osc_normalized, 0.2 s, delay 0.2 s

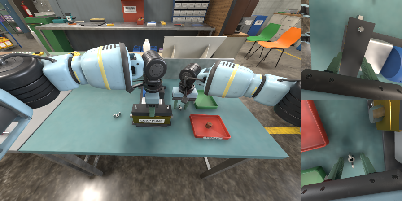R 591 -164 14, -1 0 -100, 7 100 0, 45. L 514 -6 87, -1 0 -100, 100 -2 -1, 50. Base. Head 0 45. Camera 219 0 437, 71 0 -71, 0 -100 0

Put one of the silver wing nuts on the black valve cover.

[0.000, 0.000, 0.000, 0.000, 0.000, 0.000, 0.99, 0.000, 0.000, 0.000, 0.000, 0.000, 0.000, -0.18, 0.000, 0.000, 0.000, 0.000, 0.000]
